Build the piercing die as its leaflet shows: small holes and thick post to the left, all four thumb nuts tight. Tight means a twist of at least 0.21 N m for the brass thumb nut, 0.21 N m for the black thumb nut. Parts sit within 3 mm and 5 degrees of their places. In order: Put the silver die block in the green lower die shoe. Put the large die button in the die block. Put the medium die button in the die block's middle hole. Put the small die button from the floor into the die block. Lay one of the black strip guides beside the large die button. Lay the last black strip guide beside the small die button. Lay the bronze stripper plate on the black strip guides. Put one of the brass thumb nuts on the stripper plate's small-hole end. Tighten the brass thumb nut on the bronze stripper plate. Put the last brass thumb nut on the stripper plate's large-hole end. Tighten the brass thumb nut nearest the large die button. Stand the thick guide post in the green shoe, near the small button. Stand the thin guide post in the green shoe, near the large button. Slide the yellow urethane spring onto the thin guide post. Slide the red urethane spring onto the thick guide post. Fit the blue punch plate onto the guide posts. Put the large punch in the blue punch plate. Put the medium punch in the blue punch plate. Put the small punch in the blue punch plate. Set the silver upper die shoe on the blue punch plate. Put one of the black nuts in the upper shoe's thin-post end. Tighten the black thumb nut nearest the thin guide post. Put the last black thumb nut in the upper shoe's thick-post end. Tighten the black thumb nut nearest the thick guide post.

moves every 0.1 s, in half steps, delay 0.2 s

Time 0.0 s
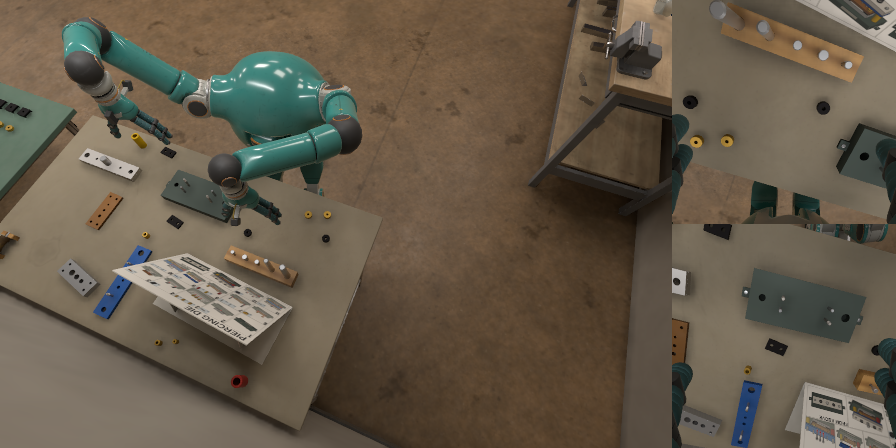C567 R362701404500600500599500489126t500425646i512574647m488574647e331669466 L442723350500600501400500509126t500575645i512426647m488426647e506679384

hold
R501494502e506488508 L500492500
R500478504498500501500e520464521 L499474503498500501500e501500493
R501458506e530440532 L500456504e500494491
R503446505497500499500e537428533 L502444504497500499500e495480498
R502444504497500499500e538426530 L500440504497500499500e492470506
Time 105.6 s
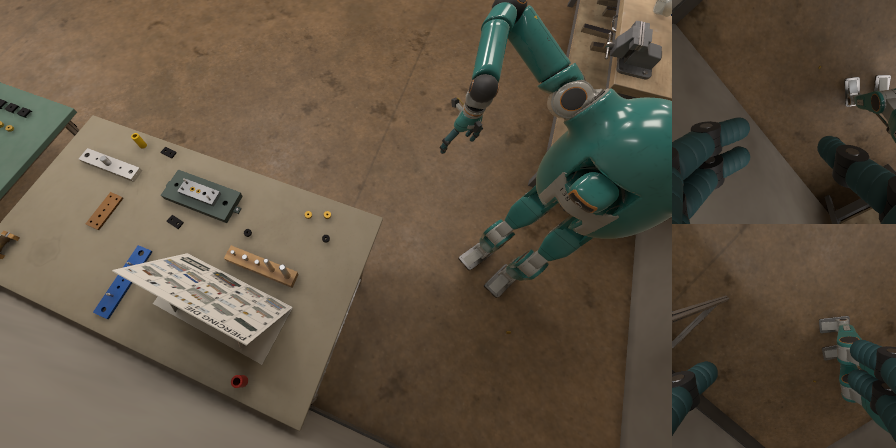C567 R600743423501600500589499546091t500444646i512552647m488552647e628675492 L752729246502600501448500585048t500533646i512468647m488468647e808676295

R481556508500538500500t500508500i500488500m500488500 L461600505499478502500t500498500i500502500m500502500e477506470
R485556506499538502500t500509500i500488500m500488500 L464600511500476500500t500502500
R488556506499538502500t500509500i500488500m500488500 L466600512499476502500i500499500m500499500
R492558507500536500500t500509500i500495500m500495500 L468602516499478502500i500499500
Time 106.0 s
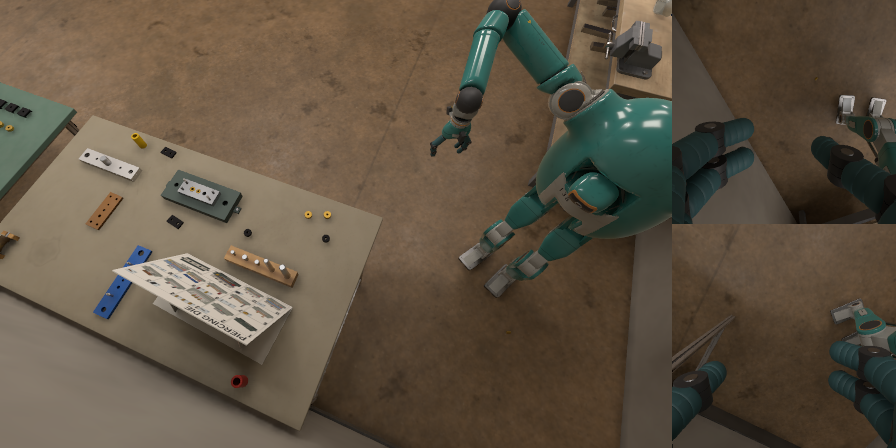C567 R595755425501600500598499519069t500451646i512538647m488538647e625677491 L743752247502600501434500575040t500528645i512471646m488471646e803677289

R495556506500536500500t500510500i500495500m500495500 L469600521499478502500
R499556504500538500500t500512500 L471600525499476502500
R503558502499538502500t500501500i500498500 L473600529500476500500
R508558503499538502500t500504499i500495499m500495499 L476598532500478500500
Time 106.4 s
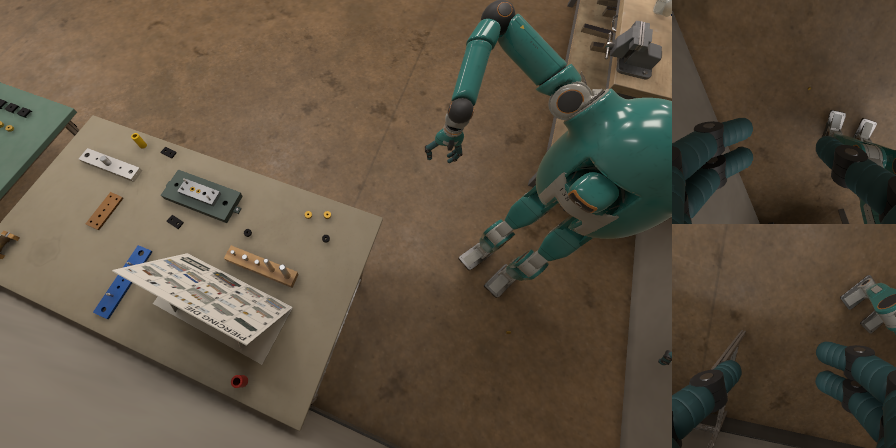C567 R594768426501600500600499490050t500462646i512530647m488530647e622681490 L736774251501600501422501562044t500531645i512470646m488470646e796679280

R510558503500536500500t500501500i500499500m500499500 L476598535499478502500
R514558501500538500500t500506499i500498499m500498499 L478598539499478502500
R516558499500538500500t500503500i500501500m500502500 L480596543500478500500e446548462
R517558500500538500500i500499500m500499500 L480596543500478500500
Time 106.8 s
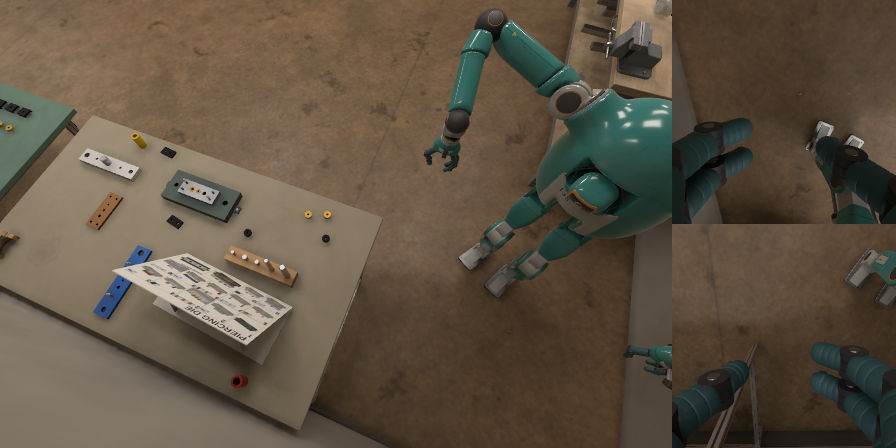C567 R596781427501600499593499463042t500467645i512527646m488526646e619687490 L731796259501600501412501548044t500531645i512470646m488470646e786686270

R516556502500536500500t500504500i500497500m500497500 L480596543499478502500
R513546502500530500500t500501500i500500501m500500501 L483598545500478500500
R510534503500522500500i500502500m500502500 L483592542500480500500
R504518501500512500500 L483576535499482502500
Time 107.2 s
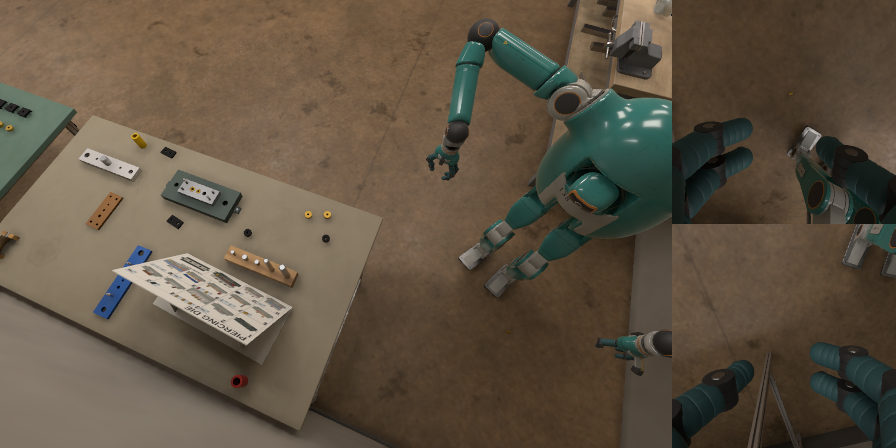C567 R600793427501600499579499438037t500471645i512525646m488525646e616695489 L727818268501600501406501533044t500531645i512470646m488470646e773699263

Ri500502500m500502500 L489558527499486502500
R500500500 L495530514
L499508504500498500500
L500500500
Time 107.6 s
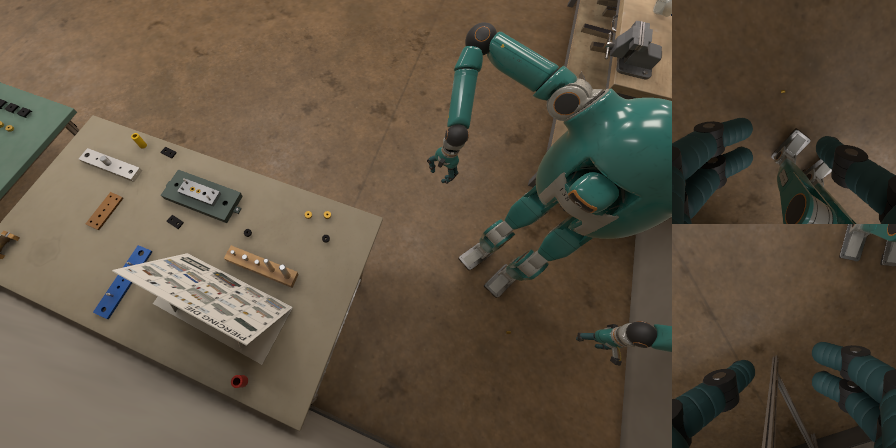C567 R600797427501600499574499432040t500471645i512528646m488528646e616698489 L724833275501600501402500522044t500531645i512470646m488470646e765714260

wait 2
R500504500 L502504501
R502512501e495504496 L503512502501500498500e500512497
R502522501501500498500e490508493 L503520502e504524495
R502528501e490512490 L503526502501500498500e506532495
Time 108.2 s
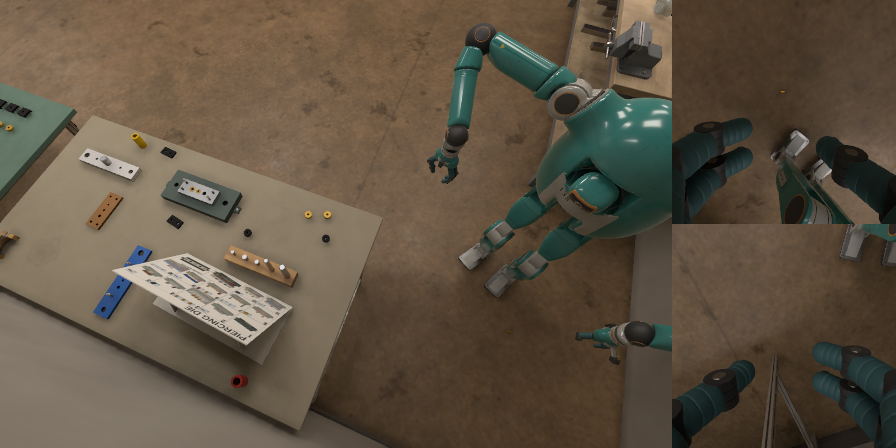C567 R601797427501600499574499433040t500471645i512528646m488528646e615698489 L724834275501600501402500521044t500531645i512470646m488470646e765715260

R500528500e490512490 L500528500e508534493
R502534501500500500500e490514487 L502536501e506540492
R501540498e486518485 L502542501500500500500e504546491
R498542499e489522484 L500542497e505548494
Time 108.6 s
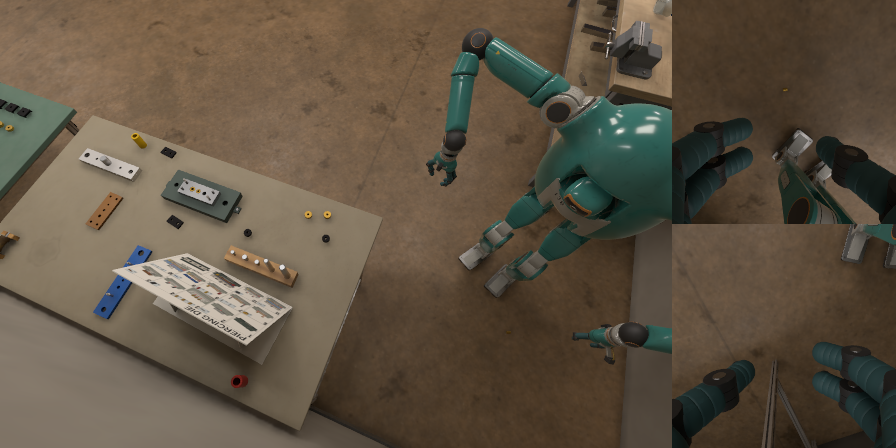C567 R601803428502600500574499433040t500471645i512528646m488528646e613701487 L724840276502600502402502521044t500531645i512470646m488470646e766722259

R498548499e488528486 L498548499e504552495
R500546500500500500500e488528486 L498546499e501548496
R498538499e492522487 L498538499e501540496
R500538500e492522487 L498538499e502540497
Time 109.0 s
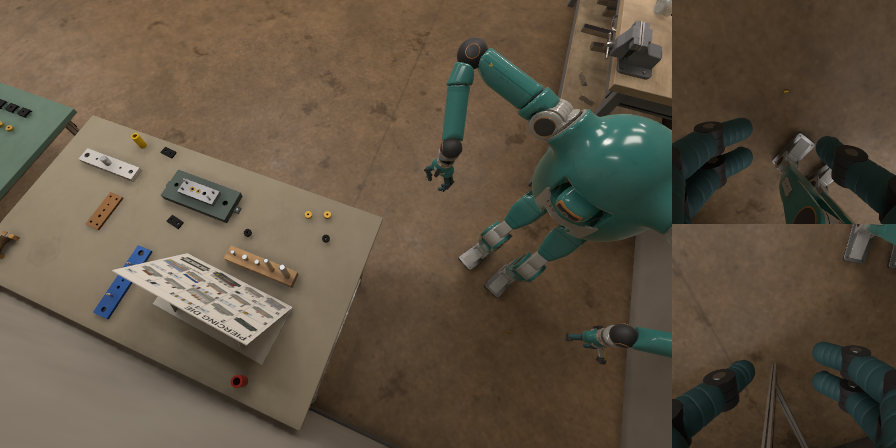C567 R601815428502600500574499432040t500471645i512528646m488528646e611706484 L725852276502600502402502521044t500531645i512470646m488470646e766733258

R502538501e494524488 L500540500e502542497
R498536499e494522488 L500536500e502538497
R498538499e495524486 L498536499e501538496
R501544498e494530488 L498542499e500544497
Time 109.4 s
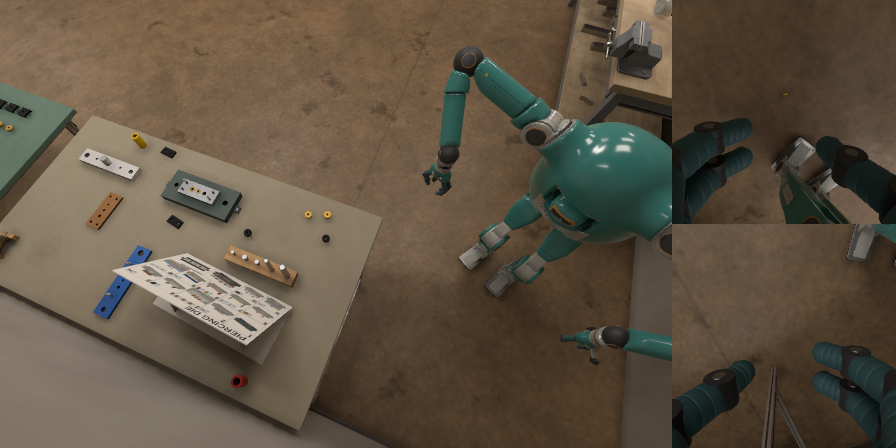C567 R601822428502600500574499432040t500471645i512528646m488528646e609712481 L725859276502600502402502521044t500531645i512470646m488470646e767743257

R498542499499500502500e494530488 L498544499e501544498
R498538499e496526489 L498540499499500502500e501540498
R500540500e494530491 L498540499e501540498
R500540500e494532491 L500540500e501542498
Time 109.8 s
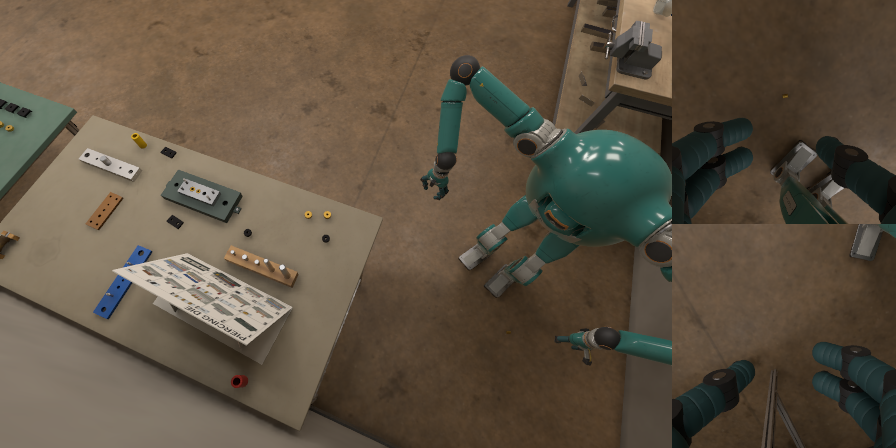C567 R601832427502600500574499432040t500471645i512528646m488528646e608718478 L724869276502600502402502521044t500531645i512470646m488470646e767752256

R500538500e496528489 L500538500e501540498
R500542500e494532488 L498542499e500542497
R500546500e493536490 L498546499e498544499
R498542499e493534490 L500542500e500542497
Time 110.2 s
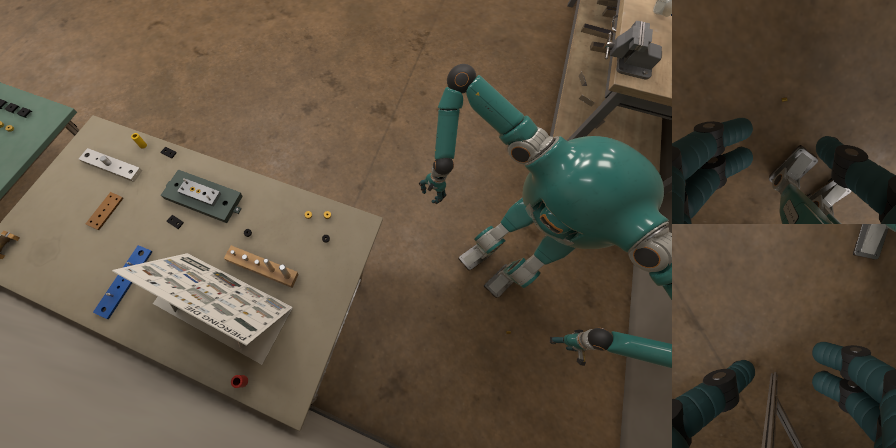C567 R601841427501600500574499432040t500471645i512528646m488528646e606725476 L724878276502600501402501521044t500531645i512470646m488470646e767761256

R500542500e493534490 L500542500e501542498
R500542500e493532490 L500542500e501542498
R500540500e494530488 L500540500e500540497
R498542499e492532487 L500542500e498542496
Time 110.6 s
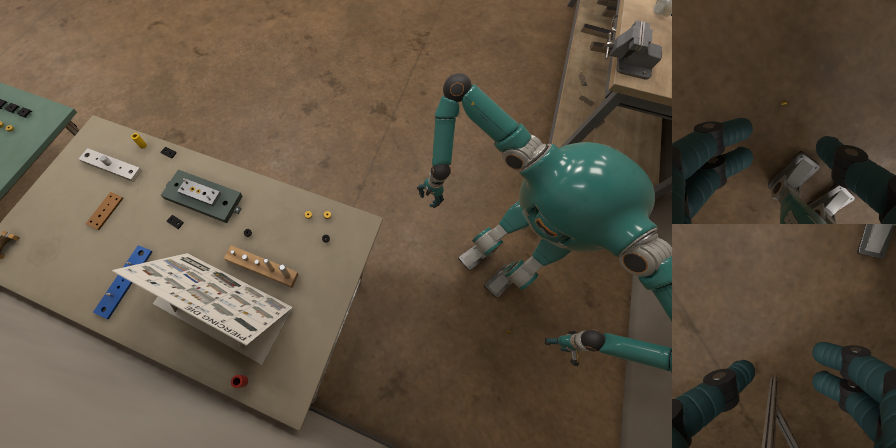C567 R601850427502600500574499432040t500471645i512528646m488528646e605732474 L724886276502600501402501521044t500531645i512470646m488470646e767770256

R498546499e490536487 L498546499e498544496
R500542500e491532486 L498544499e500542497
R500538500e492528487 L500540500e500540497
R500540500e492532487 L502540501e500540497
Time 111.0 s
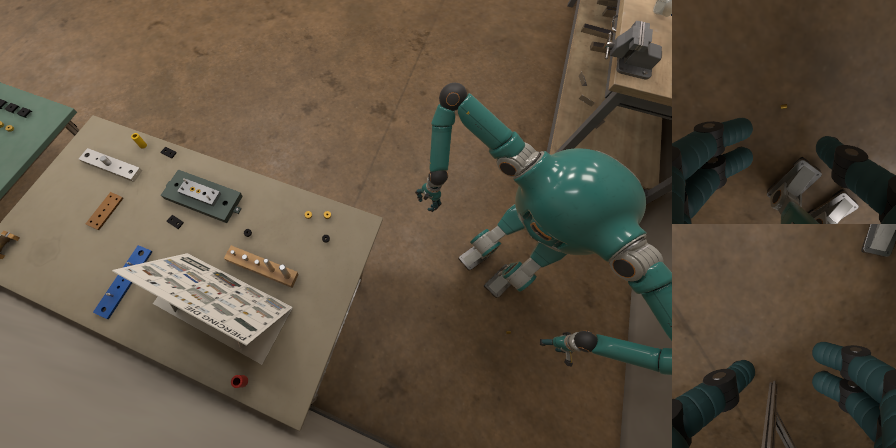C567 R601860427502600500574499432040t500471645i512528646m488528646e603740471 L724897276502600501402501521044t500531645i512470646m488470646e766780255

R500544500e491534486 L500542500e498542496
R500540500e492528481 L500540500e496538495
R500538500e492526481 L500538500e496538495
R500540500e490530480 L498540499e496538495
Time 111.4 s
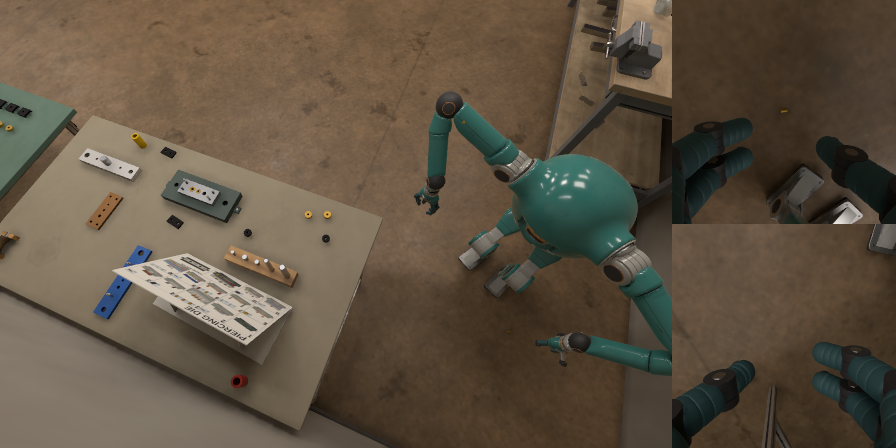C567 R601868427501600500573499432040t500471645i512528646m488528646e601747468 L724905276502600501402501521044t500531645i512470646m488470646e766789254

R500540500e490530480 L500540500e496538495
R498538499e491526478 L500538500e496536495
R498538499499498502500e491526476 L500538500e496538495
R500542500500498500500e489528474 L498540499e496538495
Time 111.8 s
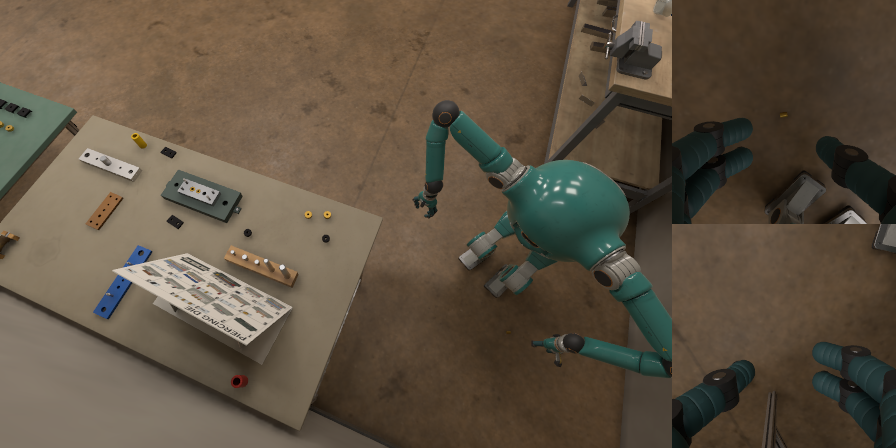C567 R601878427501600500573499432040t500471645i512528646m488528646e599753463 L724915276501600501402501521044t500531645i512470646m488470646e765798253

R502546501501500498500e487536475 L500540500e495538494
R502548501502500497500e486540479 L498538499e495536494
R501550498502500497500e484546485 L498538499e496536495
R500548500502500497500e484546488 L500538500e496536495
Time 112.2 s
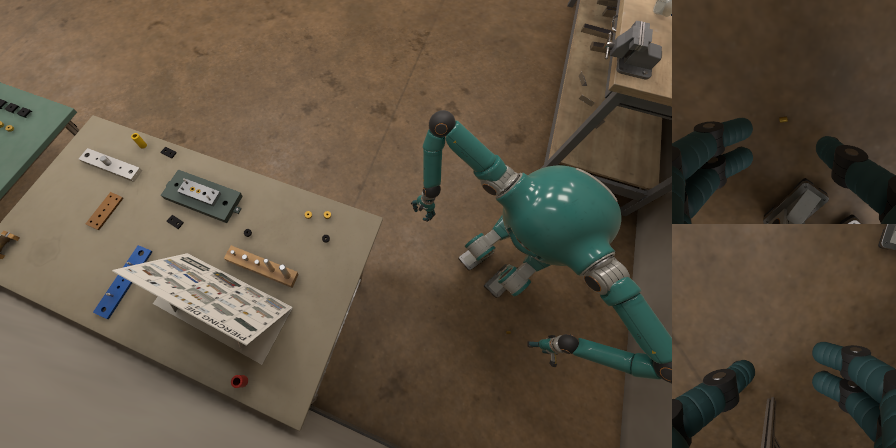C567 R601887427502600500574499433040t500471645i512528646m488528646e597759458 L724923275502600501402501521044t500531645i512470646m488470646e764806252

R500542500502500497500e488540489 L500534500e496532495
R500534500e493530482 L500528500499500502500e495526494
R500526500501500498500e496520479 L500522500e495518494
R500518500e497514488 L498514499e500514497
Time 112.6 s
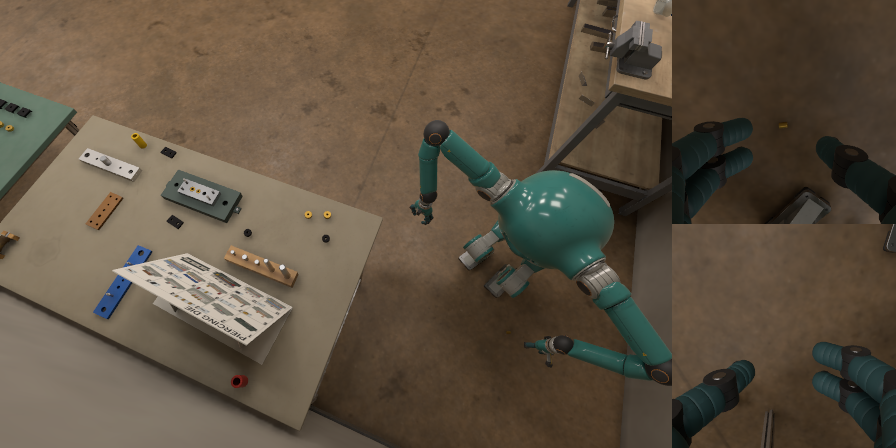C567 R601897427504600502574498433040t500471645i512528646m488528646e594769455 L724931275501600501402501521044t500531645i512470646m488470646e763814251

R500510500 L500508500
hold
hold
hold
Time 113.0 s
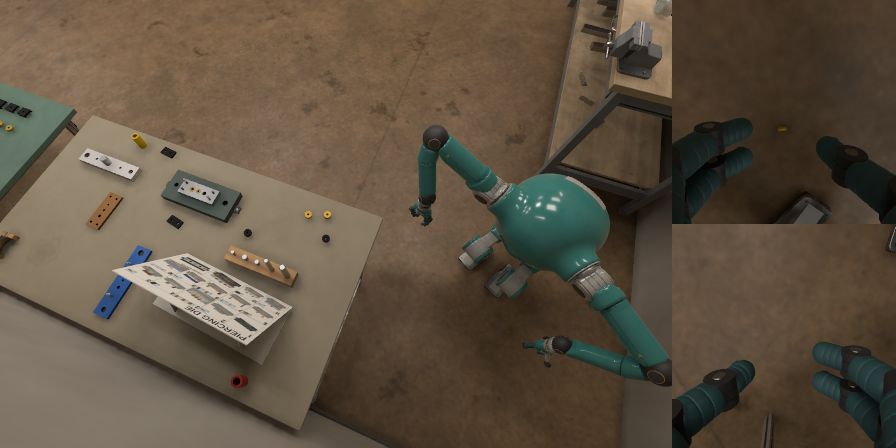C567 R601900427505600502574498433040t500471645i512528646m488528646e593772452 L723933275501600501402501521044t500531645i512470646m488470646e763817250

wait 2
Lt500505502i500495502m500495502
Lt500516504i500486503m500486503
Lt500534503i500468503m500468503
Lt500534500i500466500m500466500
Lt500528497i500470497m500469497
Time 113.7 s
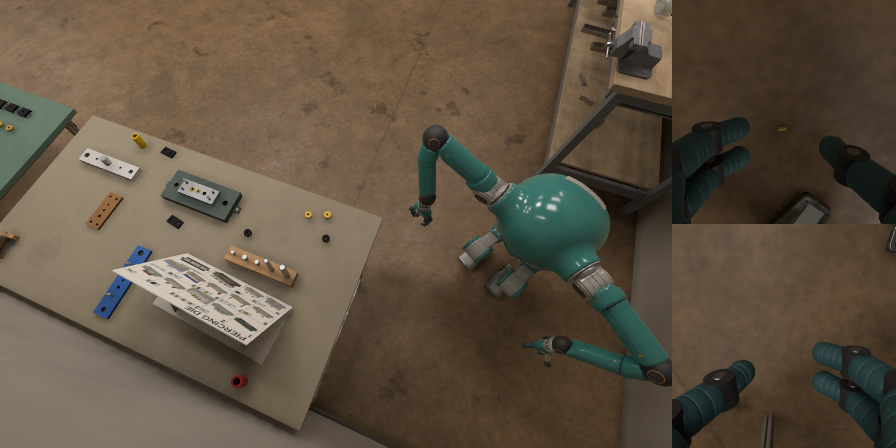C567 R601900427505600502574498433040t500471645i512528646m488528646e593772452 L724934275501600501402501521054t500536647i512465648m488466648e763817250

Lt500515496i500483496
Lt500504499
Lt500503499
L500500500500498500500t500498499i500502499m500503499
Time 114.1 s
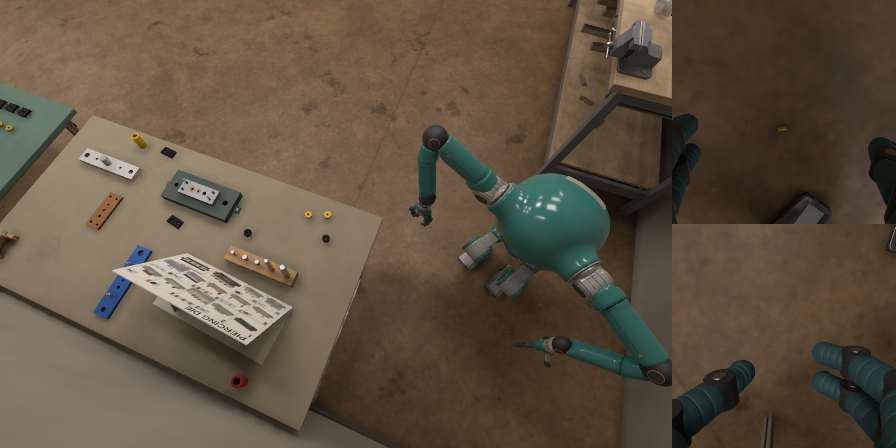C567 R601900427505600502574498432040t500471645i512528646m488528646e593772452 L723934275501600501402501521126t500572647i512429648m488429648e763817250

L500508503500492500500t500490499i500511500m500511500
L501516508500484500500t500489499i500512500
L502526514500474500500t500490500i500512500m500511500
L504534518500466500500t500492500i500511500m500510500
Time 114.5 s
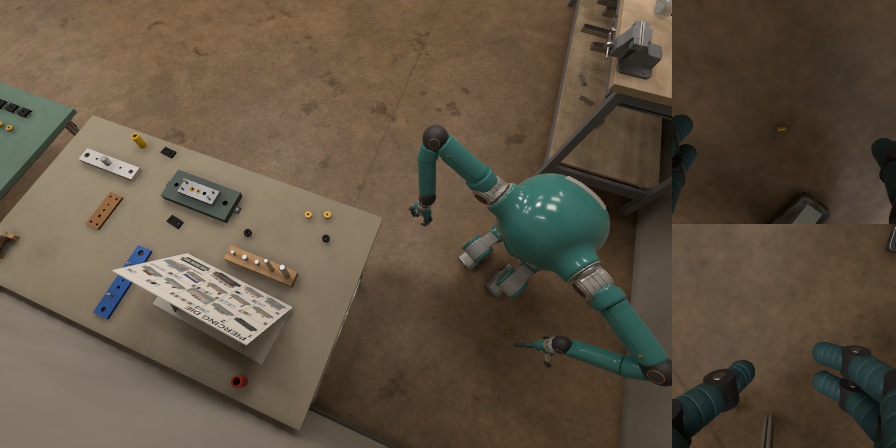C567 R601900427505600502574498432040t500471645i512528646m488528646e593772452 L723934275501600501402501520126t500572646i512429647m488429647e763818250

L504538518500464500500t500494500i500511500m500510500
L504540518500462500500t500494500i500512500m500510500
L503538520500462500500t500494499i500511498m500510499
L504538521500462500500t500493500i500512494m500510498
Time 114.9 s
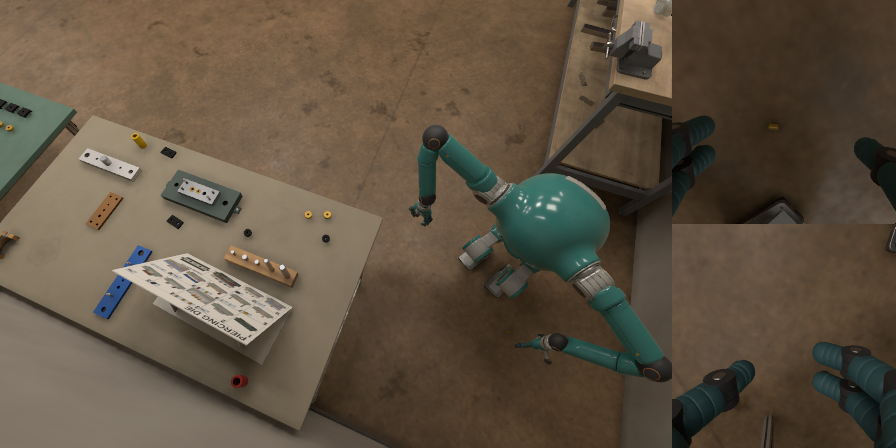C567 R601900427505600502574498432040t500471645i512528646m488528646e593772452 L724941279501600501400501496096t500558646i512446647m488444647e767827254

L504538518500462500500t500493499i500512488m500511493
L504538518500462500500t500492500i500513486m500513488
L504538518500462500500t500491496i500511489m500513486
L503538520500462500500t500491493i500511495m500511490
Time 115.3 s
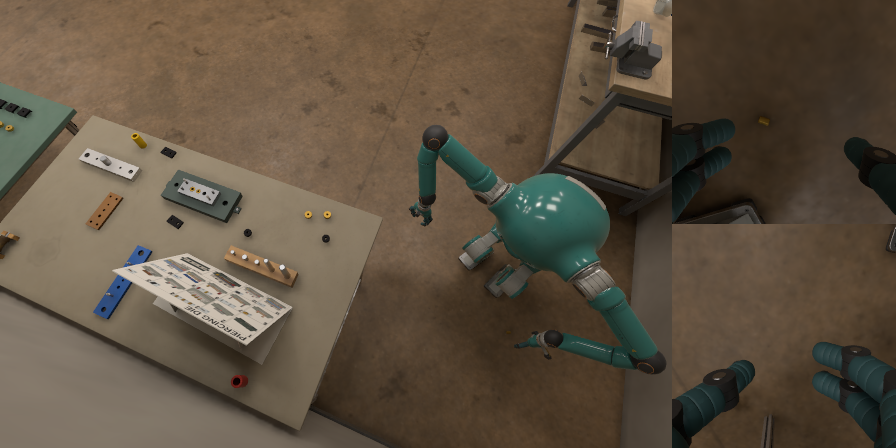C567 R601900427505600502574498432040t500471645i512528646m488528646e593772452 L725950283500600501406501467075t500551646i512461641m488457645e772838260

L504538521500462500500t500491489i500509498m500510494
L504538518500464500500t500488487i500505499m500509498e511542536
L504538518501464498500t500490491i500504500m500506500e509540534
L503538520500462500500t500492495i500502500e510540540
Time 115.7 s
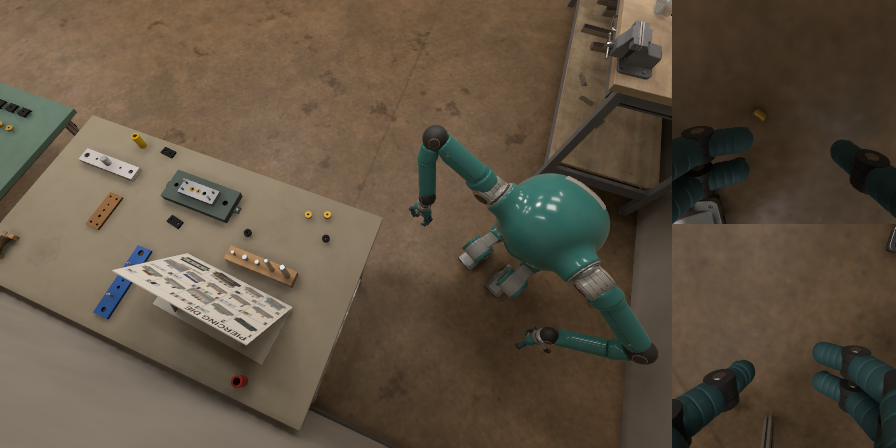C567 R601900427505600502574498433040t500471645i512528646m488528646e593772452 L726958288500600501419501441049t500539639i512474631m488472631e776848268

L503538520500462500500t500494498
L504538518500464500500t500494500m500501500
L504538518500464500500t500495500
L503538520500462500500
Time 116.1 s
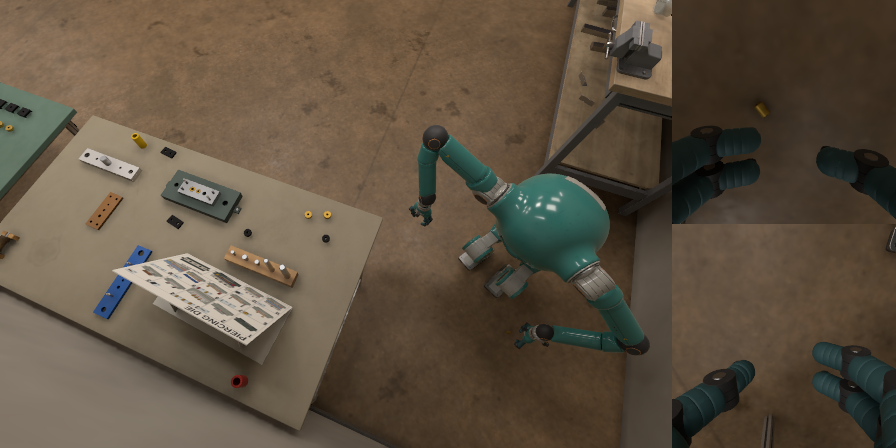C567 R601900427505600502574498432040t500471645i512528646m488528646e593772452 L727966292500600502439501421033t500528630i512478631m488477631e778856277

L503538520500462500500
L504538518498462499500
L504538518500462500500
L504536518500464500500e496526542
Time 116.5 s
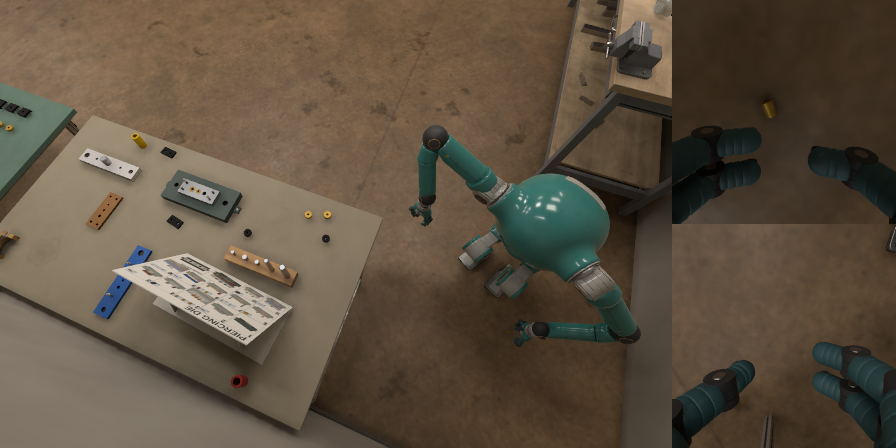C567 R601900427505600502574498432040t500471645i512528646m488528646e593772452 L727974295500600502461501408029t500524630i512478631m488478631e780864288

L504530515500470500500
L502522511500478500500
L502514507500486500500
hold
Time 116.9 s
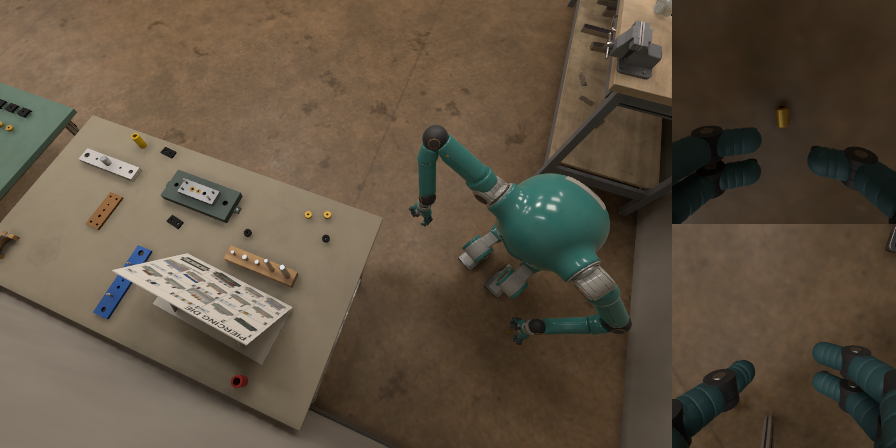C567 R601900427505600502574498432040t500471645i512528646m488528646e593772452 L728983300500600501490501400028t500524630i512478631m488478631e780870297

hold
hold
L498516499500498497500e493514522
L498520499500496497500e492518527
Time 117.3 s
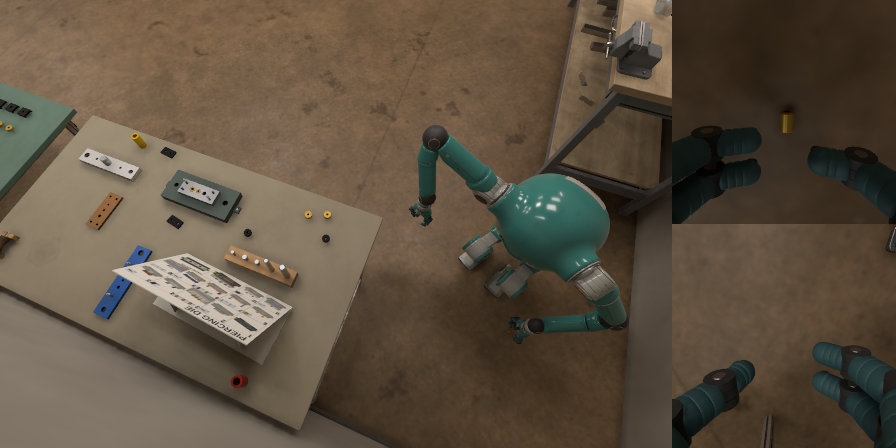C567 R601900427505600502574498432040t500471645i512528646m488528646e593772452 L729985301499600501497501400028t500524630i512478631m488478631e779871300

Le498508513
L501500498
hold
hold
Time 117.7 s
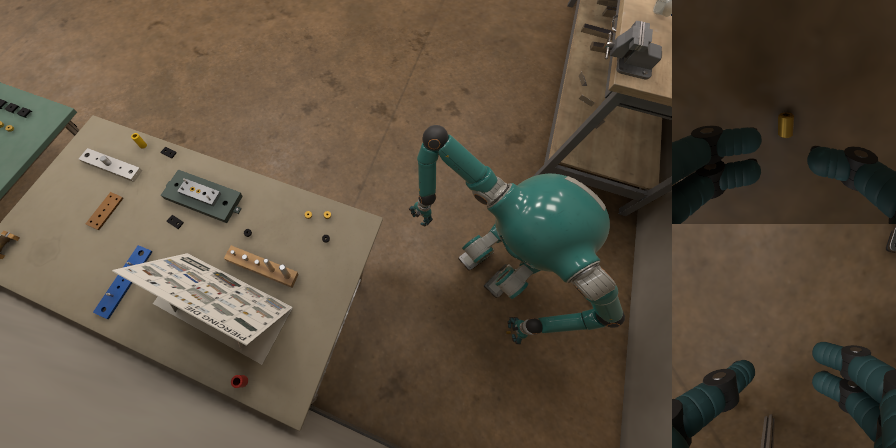C567 R601900427505600502574498432040t500471645i512528646m488528646e593772452 L728987300501600501498501400028t500524630i512478631m488478631e778874303

L500502500
L500508500
L500510500
L500510500
L499512502
L499512502
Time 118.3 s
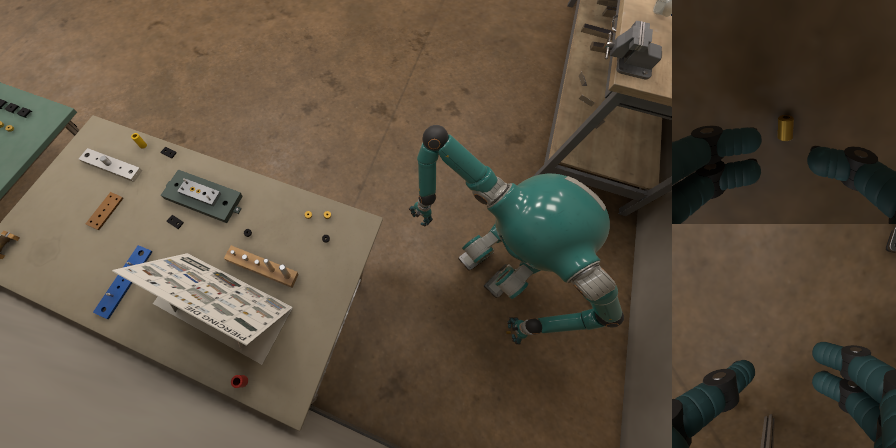C567 R601900427505600502574498432040t500471645i512528646m488528646e593772452 L729988300501600501498501400028t500524630i512478631m488478631e778874303

L500510500
L501510498
L500512500
L500512500
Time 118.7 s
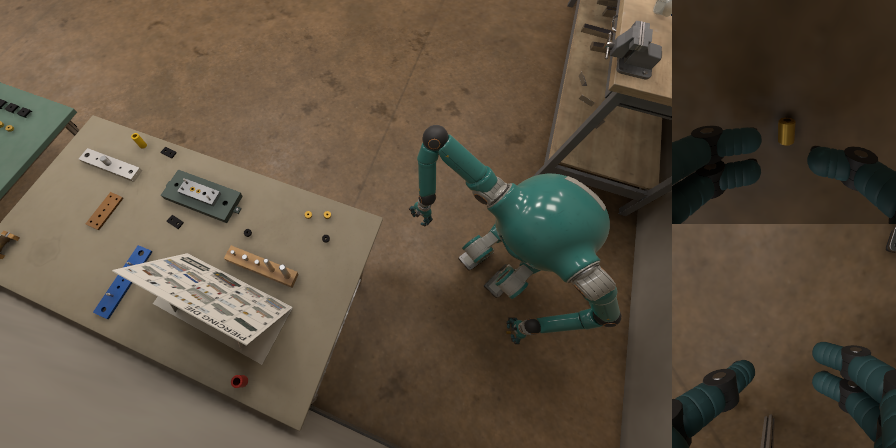C567 R601900427505600502574498432040t500471645i512528646m488528646e593772452 L729991300501600501498501400028t500524630i512478631m488478631e776876304

L500512500
L498510499
L498510499
L500512500
